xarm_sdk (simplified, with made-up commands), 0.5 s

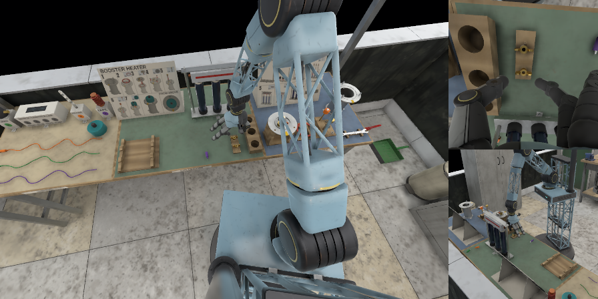R 580 224 826, -1 -1 -100, -28 96 0, 52, tips 0 -42 176, 30 123 159, 0 34 177, -30 124 157. Camera 5 211 1688, 47 6 -88, 12 -99 0
arm.set_servo_cartesian([580.3, 223.8, 825.6, -179.8, -0.6, -163.6])
arm.set_gripper_position(290)
arm.move_thumb(0.0, -41.6, 175.8)
arm.move_index(30.3, 122.9, 158.7)
arm.move_middle(0.0, 33.7, 177.4)
arm.move_ring(-30.3, 124.1, 157.1)

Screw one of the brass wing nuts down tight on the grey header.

arm.set_servo_cartesian([579.3, 223.2, 818.4, -180.1, -0.4, -163.6])
arm.set_gripper_position(274)
arm.move_thumb(0.0, -38.6, 175.8)
arm.move_index(30.3, 124.8, 156.8)
arm.move_middle(0.0, 35.6, 178.0)
arm.move_ring(-30.3, 124.6, 156.6)
